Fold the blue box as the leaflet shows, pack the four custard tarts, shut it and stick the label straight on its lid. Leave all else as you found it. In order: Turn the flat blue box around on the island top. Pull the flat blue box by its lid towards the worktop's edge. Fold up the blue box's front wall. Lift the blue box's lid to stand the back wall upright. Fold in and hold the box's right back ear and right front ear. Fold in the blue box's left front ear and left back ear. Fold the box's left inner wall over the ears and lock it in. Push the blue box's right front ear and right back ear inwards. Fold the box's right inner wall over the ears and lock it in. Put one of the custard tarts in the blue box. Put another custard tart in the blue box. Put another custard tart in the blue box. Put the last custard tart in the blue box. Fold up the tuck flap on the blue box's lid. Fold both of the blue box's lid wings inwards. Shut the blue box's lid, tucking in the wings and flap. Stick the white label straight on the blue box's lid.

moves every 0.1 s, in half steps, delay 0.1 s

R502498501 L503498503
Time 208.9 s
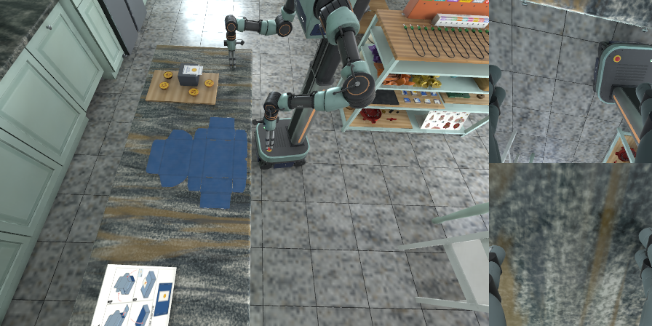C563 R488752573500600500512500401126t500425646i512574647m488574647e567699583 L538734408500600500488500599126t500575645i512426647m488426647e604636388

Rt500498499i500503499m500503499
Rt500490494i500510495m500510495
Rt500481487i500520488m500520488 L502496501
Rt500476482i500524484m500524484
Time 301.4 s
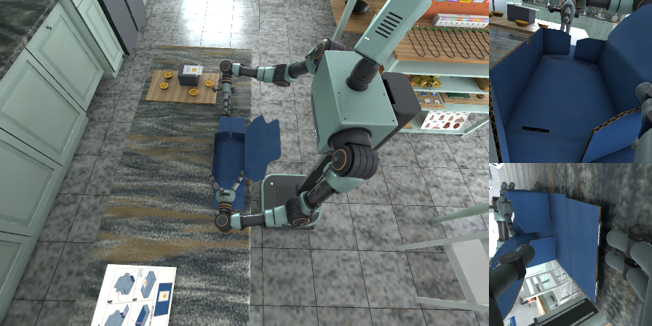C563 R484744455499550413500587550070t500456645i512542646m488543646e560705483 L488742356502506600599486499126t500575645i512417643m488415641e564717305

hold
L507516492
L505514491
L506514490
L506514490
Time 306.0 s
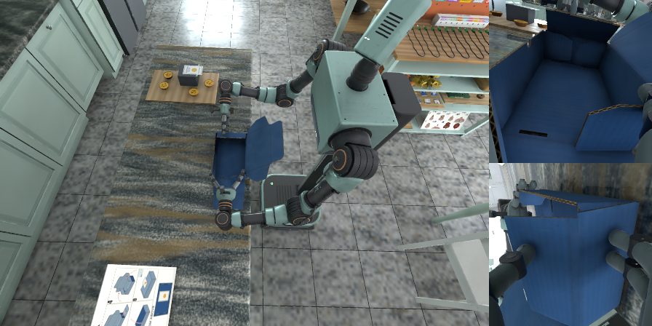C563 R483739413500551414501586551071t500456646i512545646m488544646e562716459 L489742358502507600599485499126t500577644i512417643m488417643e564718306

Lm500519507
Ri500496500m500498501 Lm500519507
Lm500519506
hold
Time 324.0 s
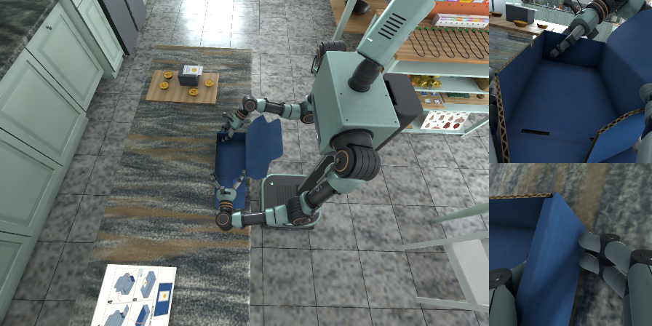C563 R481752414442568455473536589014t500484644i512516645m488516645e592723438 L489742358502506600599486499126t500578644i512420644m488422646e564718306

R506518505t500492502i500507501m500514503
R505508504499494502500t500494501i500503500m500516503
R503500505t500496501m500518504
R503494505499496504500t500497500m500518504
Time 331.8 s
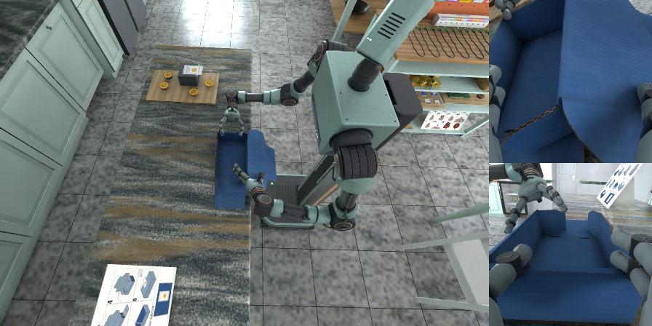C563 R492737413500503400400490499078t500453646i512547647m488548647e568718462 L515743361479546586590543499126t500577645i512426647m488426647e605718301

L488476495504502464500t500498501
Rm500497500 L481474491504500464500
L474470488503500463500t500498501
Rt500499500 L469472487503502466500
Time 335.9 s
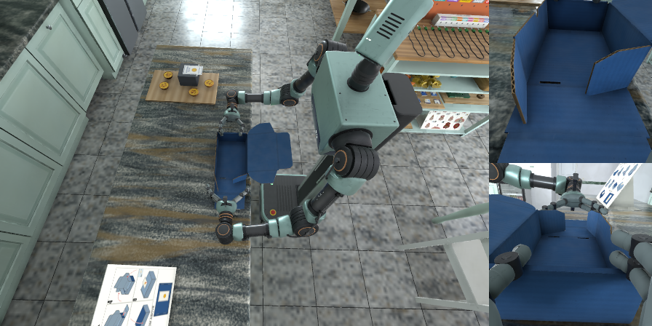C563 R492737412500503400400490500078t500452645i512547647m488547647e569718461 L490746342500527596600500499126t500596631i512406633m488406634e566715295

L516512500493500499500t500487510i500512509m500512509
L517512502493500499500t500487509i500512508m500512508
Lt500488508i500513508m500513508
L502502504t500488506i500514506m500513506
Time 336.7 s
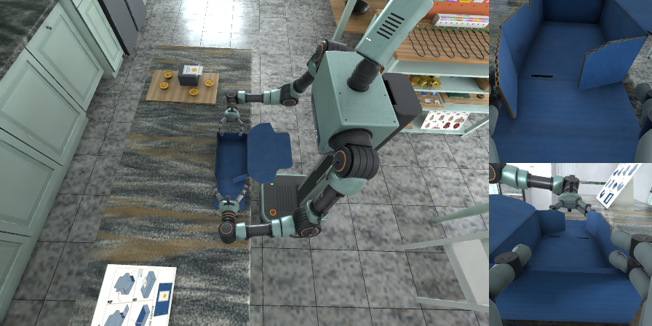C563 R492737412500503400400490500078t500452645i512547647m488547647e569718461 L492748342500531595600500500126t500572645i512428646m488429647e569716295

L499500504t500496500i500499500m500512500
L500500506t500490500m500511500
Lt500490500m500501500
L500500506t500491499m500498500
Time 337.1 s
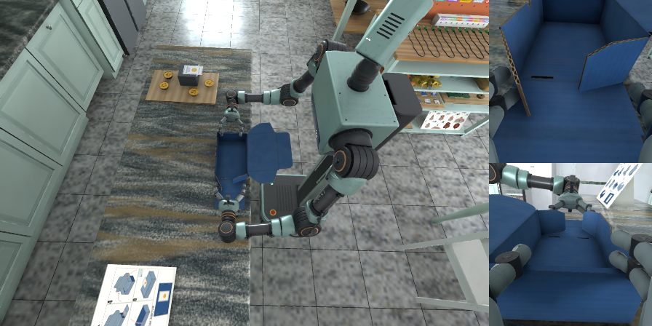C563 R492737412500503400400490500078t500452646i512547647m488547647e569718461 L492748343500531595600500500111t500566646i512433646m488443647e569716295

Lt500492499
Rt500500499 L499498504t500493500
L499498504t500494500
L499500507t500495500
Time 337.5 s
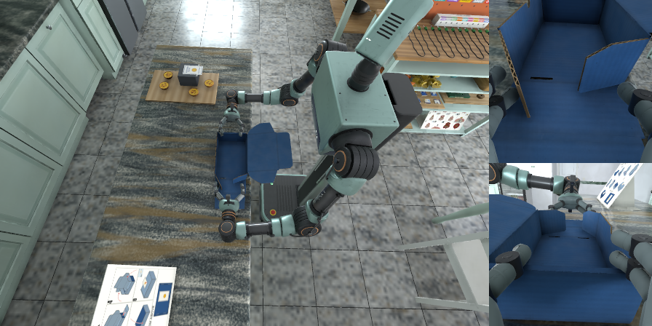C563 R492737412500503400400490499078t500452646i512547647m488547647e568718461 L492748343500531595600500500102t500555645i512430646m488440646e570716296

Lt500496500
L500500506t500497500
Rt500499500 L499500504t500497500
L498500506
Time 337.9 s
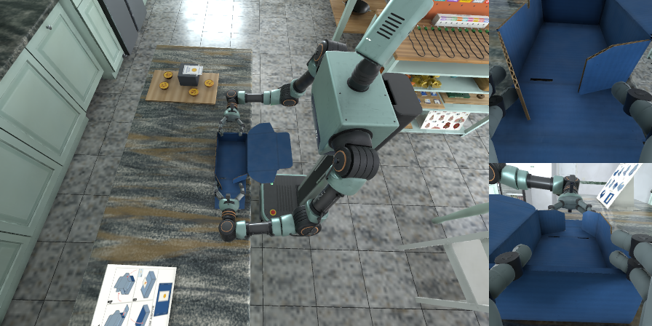C563 R492737412500503400400490500078t500452645i512547647m488547647e569718461 L492748344500531595600500500097t500550645i512430646m488440646e570716296

L499500507
Lt500508501i500503501m500503501
Lt500505501i500506502m500506501
Lt500503501
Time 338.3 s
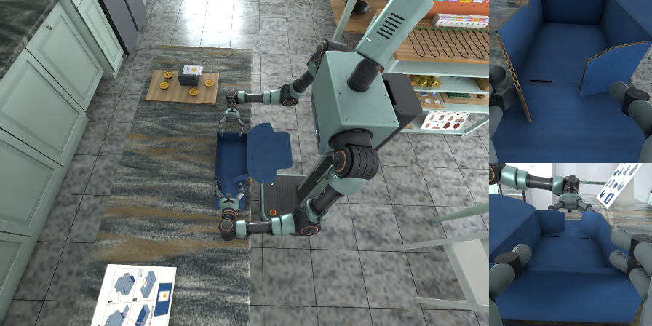C563 R492737412500503400400490500078t500452645i512547647m488547647e569718461 L492748345500531595600500500096t500549646i512431646m488440646e570716297

hold
hold
hold
Li500501500
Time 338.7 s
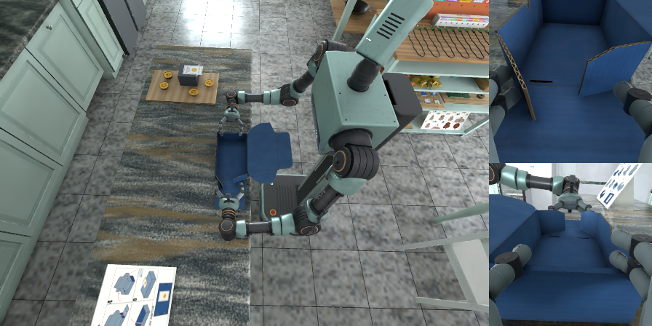C563 R492737412500503400400490500078t500452645i512547647m488547647e569718461 L492748345500531595600500500096t500552646i512436648m488443647e570716297

hold
Li500501500
Rt500499501 Lt500499500i500501500
hold
Li500501500m500504500
Rt500499500 Li500501500
hold
Lt500499500i500501500
L499498504i500501500
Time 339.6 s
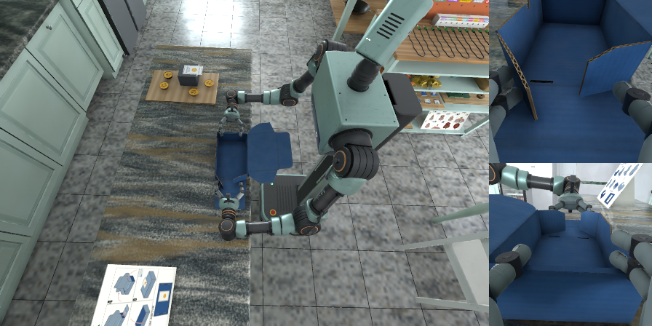C563 R492737412500503400400490499078t500452646i512547647m488547647e568718461 L492749345500531595600500500094t500551646i512437648m488444647e570716297

L501498514m500503501
L501500527t500499500i500501500
L500500537i500502500m500503501
Rt500499499 L497500543i500502500
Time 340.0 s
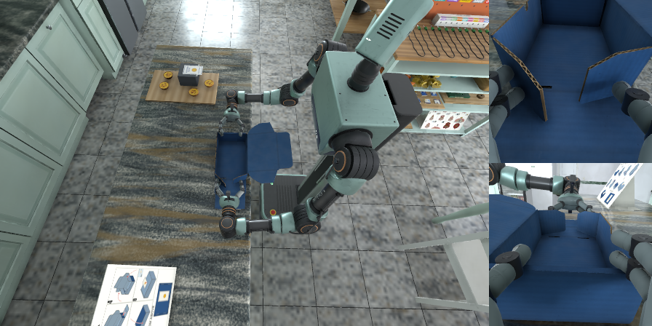C563 R492737412500503400400490499078t500452646i512547647m488547647e568718461 L492748348500531595600500500092t500550646i512437648m488446647e570717298

L496500544m500502500
L497498550t500498500i500504501m500502500
Rt500499500 L494498553t500496500i500504501m500503500
L492500552t500495500i500503501m500504500
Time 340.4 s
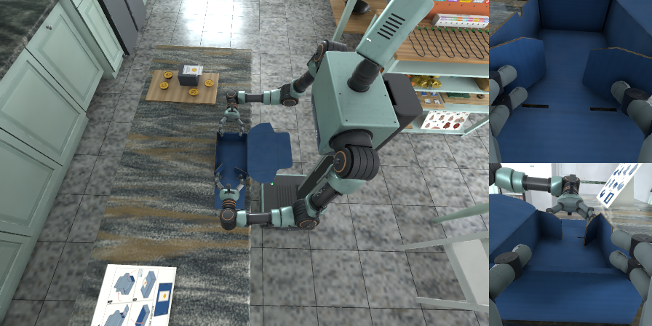C563 R492737412500503400400490500078t500452645i512547647m488547646e569718462 L492748357500531595600500500087t500549646i512441648m488448648e570719304

L492500549t500495500i500502500m500504500
L492500543t500495500i500503500m500505500
L495500527t500495499i500504499m500505499
Rm500497501 L498500506t500494499i500505500m500506500
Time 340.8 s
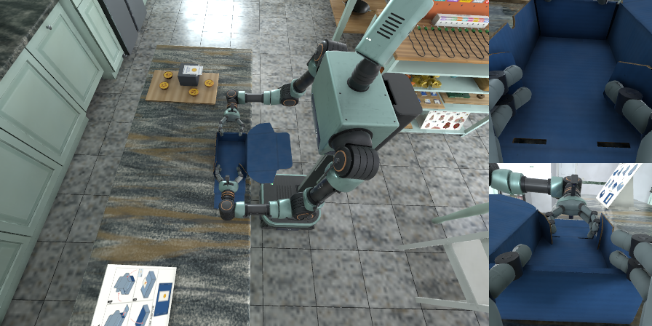C563 R492737412500503400400490500078t500452645i512547647m488547646e569718462 L491748366500531595600500500076t500543646i512446649m488453647e569720312

L501498472t500493498i500505499m500507499
L503496442t500489498i500510499m500512499
L506496426t500490498i500511498m500512498
Rm500497500 L506496426500500500500i500513498
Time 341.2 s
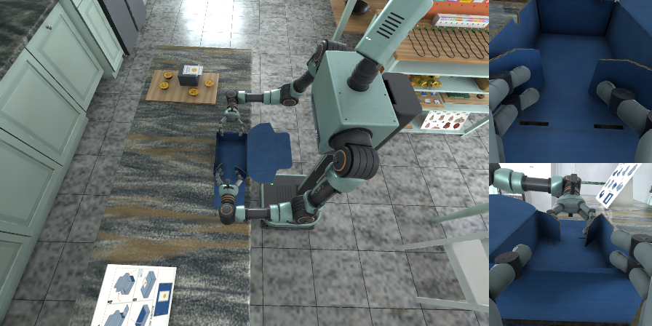C563 R492737412500503400400490500078t500452645i512547647m488547647e569718462 L491748358500531595600500500057t500533644i512455648m488463646e569719308

L505494427t500500501i500510499m500502500
L502490425497500500500t500515502i500496500m500489501
L493478420493500499500
L484468412489500501500
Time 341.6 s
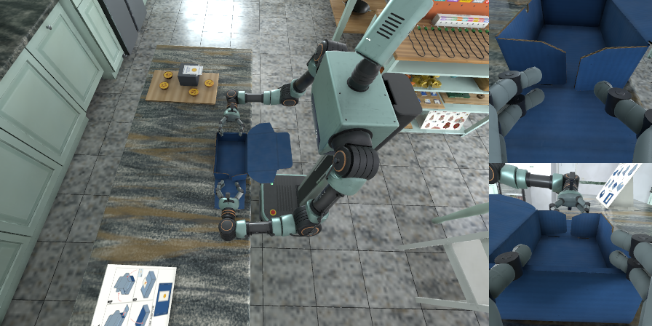C563 R492737412500503400400490500078t500452645i512547647m488547647e569718462 L492746342500532595600500500056t500536645i512462646m488463646e570716296

L479464411487500500500t500505500
L480464416487500500500
L486478451
L495492485
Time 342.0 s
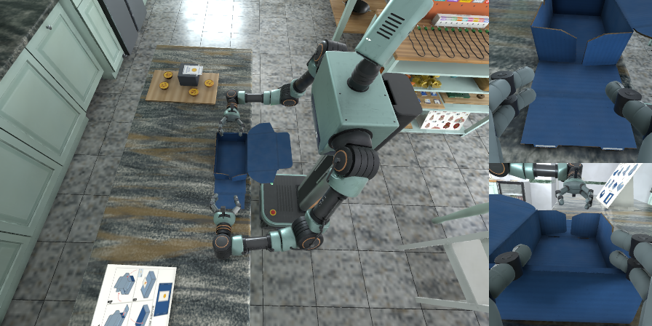C563 R492737412500503400400490500078t500452645i512547647m488547647e569718462 L488739324500541591600500500069t500544645i512457647m488457646e566709283

hold
hold
Rm500497499
hold
L503510521503500500500
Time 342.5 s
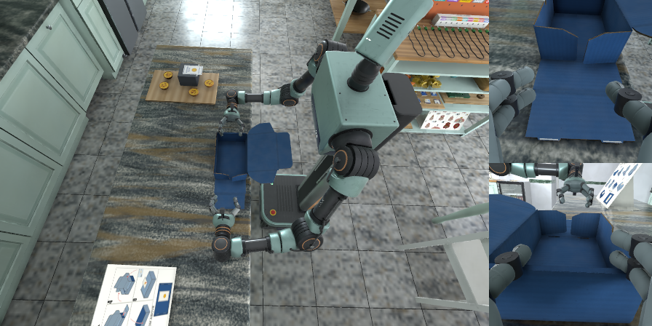C563 R492737412500503400400490500078t500452645i512547647m488547647e569718461 L488739323500540591600500500070t500544645i512457647m488457646e566708282

Rm500497500 L511526557507500501500
L516538582510500501500
L518540589511500499500
L513532583510500498500
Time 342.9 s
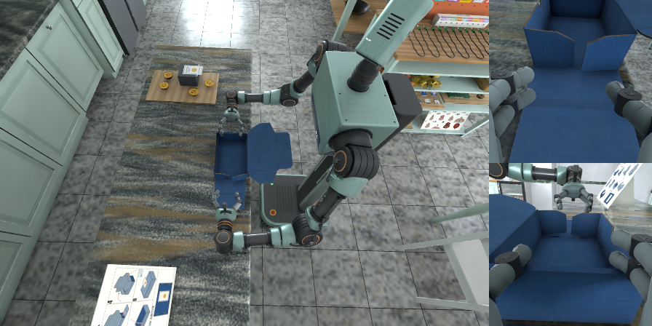C563 R492737412500503400400490500078t500452645i512547647m488547646e569718461 L490743333500536593600501500070t500544645i512457647m488457646e568712288

Rm500497501 L510522572506500500500
L503510561503500500500
Rt500499501 L500504552
L498500548
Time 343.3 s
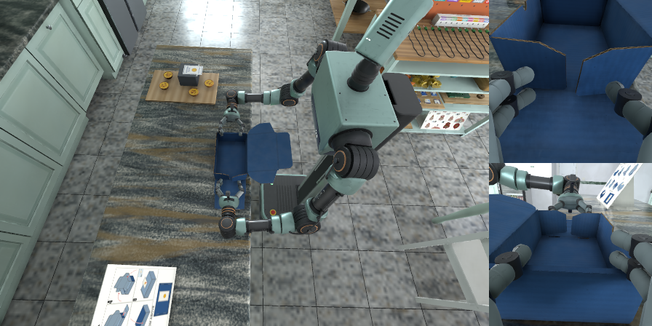C563 R492737412500503400400490500078t500452645i512547647m488547646e569718461 L492748348500531595600500500070t500544645i512457647m488457646e570717299

L499500547
Rt500499500 L499500547
L498500546
L496500547
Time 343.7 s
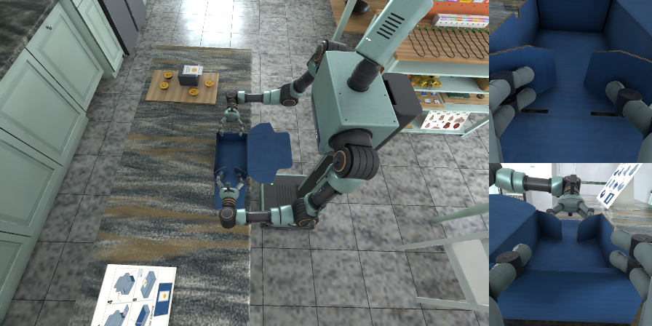C563 R492737412500503400400490500078t500452646i512547647m488547647e568718461 L492748358500531595600500500070t500544645i512457646m488457646e570719306

L498500548
Rt500499499 L499498538
hold
L499500489t500501500
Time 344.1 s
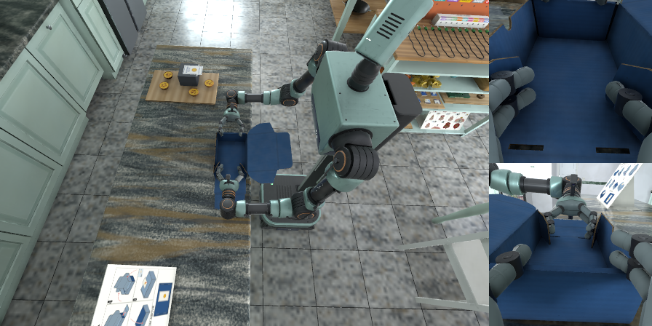C563 R492737412500503400400490500078t500452646i512547647m488547647e568718461 L492748367500531595600500500070t500544645i512457647m488457646e570721313

L500498455
L500498429
L501496422
L502494425
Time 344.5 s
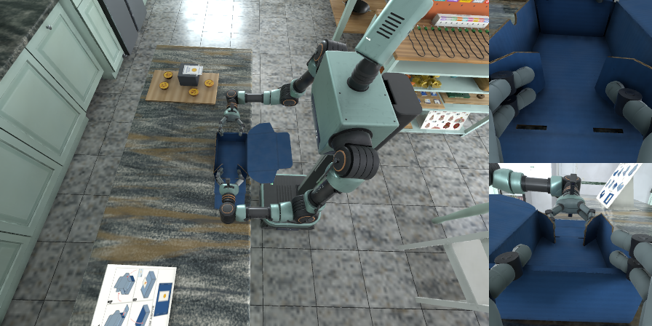C563 R492737412500503400400490500078t500452645i512547647m488547647e569718461 L492748359500531595600500500070t500544645i512457647m488457646e570719307

L500492423
L493484420496502502500
L485474416492500501500
L481466412487500500500
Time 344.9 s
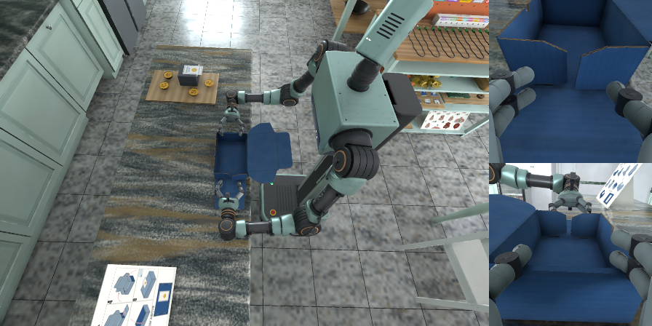C563 R492737412500503400400490500078t500452645i512547647m488547647e569718461 L492746342501532595600500499070t500545645i512457647m488457646e569715294

L478462409487500500500
L482468429490500499500
L491486468
L497496495
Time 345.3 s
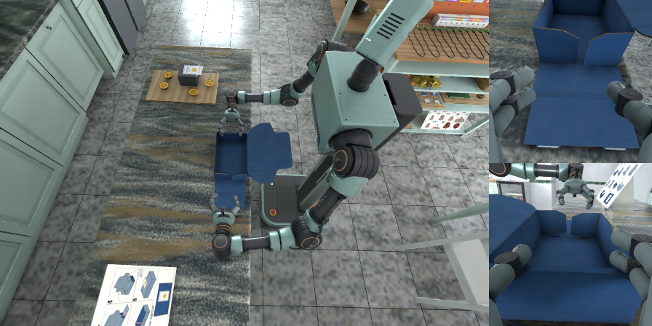C563 R492737412500503400400490500078t500452645i512547647m488547647e569718461 L488739324500540592600500500070t500545645i512457647m488457646e565708283

hold
hold
hold
L498500499499494486500
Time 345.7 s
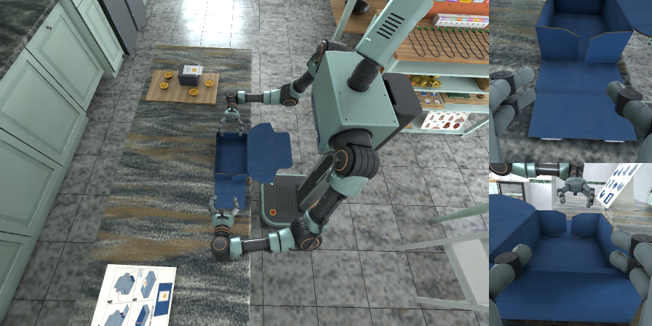C563 R492737412500503400400490500078t500452645i512547647m488547647e569718461 L487738323500540591600500500070t500545645i512457647m488457646e565708282

Rt500499501 L497500497497486473500
L497498495496482468500
L497498495498482466500
L497498495499484467500
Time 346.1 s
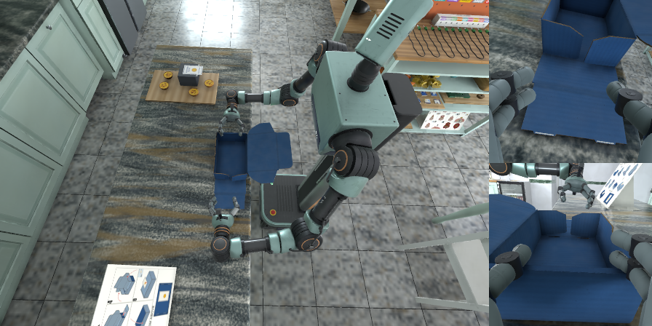C563 R492737412500503400400490500078t500452646i512547647m488547647e569718461 L487739322500542591598485508070t500545645i512457647m488457646e565708282

Rt500499500 L495496496499484467500
Rm500496500 L497496495498482466500
Rt500499499 L497498495498482466500
L497498495498484466500
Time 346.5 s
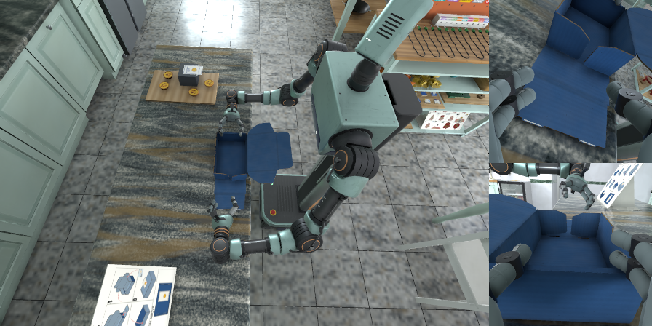C563 R492737412500503400400490499078t500452646i512547647m488547647e568718461 L486738320499543590590461520070t500545645i512457647m488457646e565707281

L495498496499484467500
L495498496499484467500
L497498495498482466500
Rm500497500 L497496495496484468500
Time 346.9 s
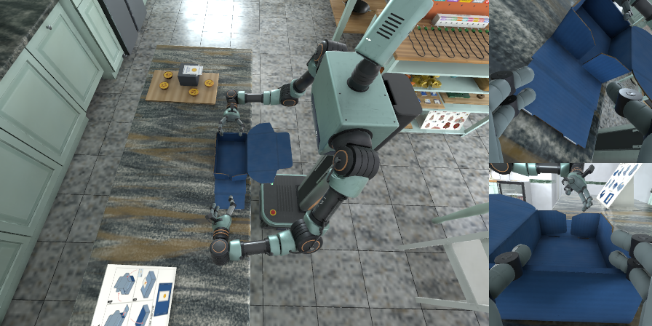C563 R492737412500503400400490500078t500452645i512547647m488547647e569718461 L485738319499544590574441531070t500545645i512457647m488457646e564706280

L497496495496484468500
L497496495499482467500
L497498495499482467500
R505522507 L497498495498484466500
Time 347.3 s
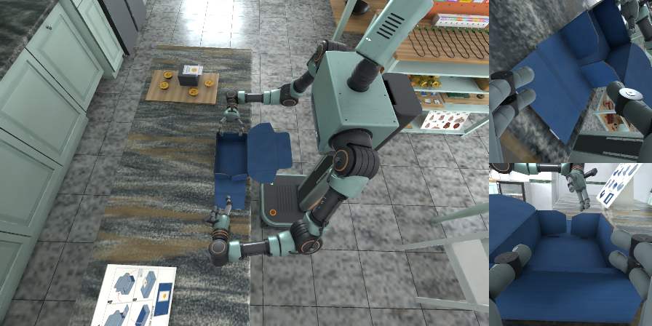C563 R492737412500503400400490500078t500452645i512547647m488547647e569718461 L485737317498546589553426540070t500545645i512457647m488457646e564706280

L495498496498484466500
R505522510 L495498496498484466500
L495498496498484469500
R504522511 L495502496496482468500
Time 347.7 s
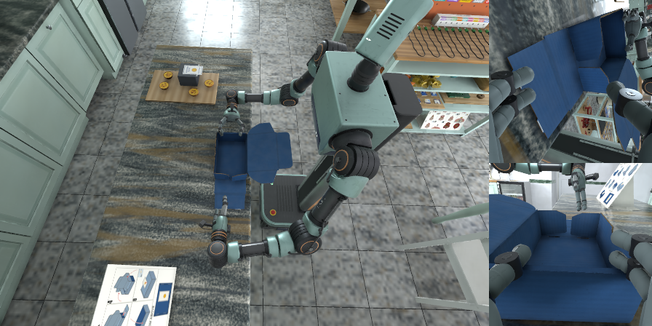C563 R492737412500503400400490500078t500452645i512547647m488547647e569718462 L484737316499548588528416546070t500545645i512457647m488457646e562705279

R505522512 L497508497498484469500
R505522512 L499528502500488476500
L498542506499492483500
R505522510t500500501m500498500 L499532507
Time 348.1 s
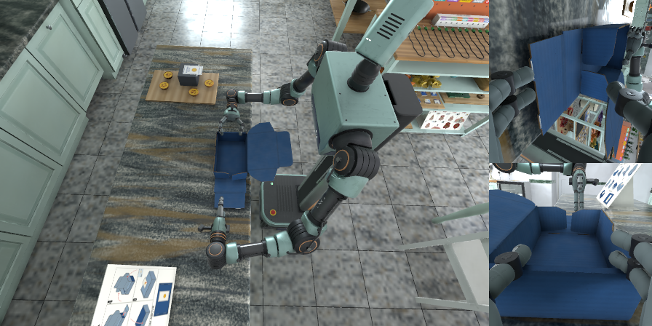C563 R492737413500503400400490500078t500452645i512547647m488547646e568718462 L484740315500549587504413549070t500545645i512457647m488457646e561705280

hold
R505522507
hold
L499500502
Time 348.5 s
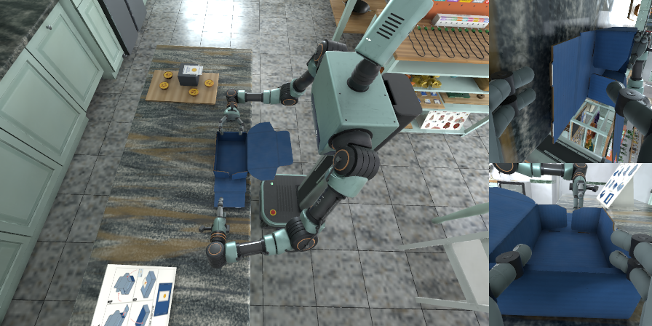C563 R492737414500503400400490500078t500452646i512547647m488547646e568717462 L484744315500550587500413550070t500545645i512457647m488457646e560706282

Rt500499499
L499500510
L499502523
L498504533
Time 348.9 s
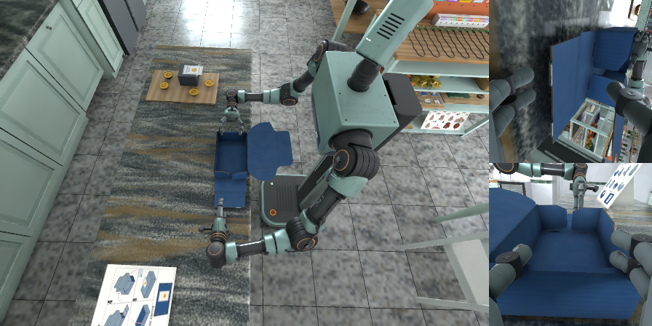C563 R492737414500503400400490499078t500452646i512547647m488547646e568717462 L484744316500550587500413550070t500545645i512457647m488457646e560706282

L498502536
L500500534
R503522503 L500500534
R504522501 L498492533503500500500
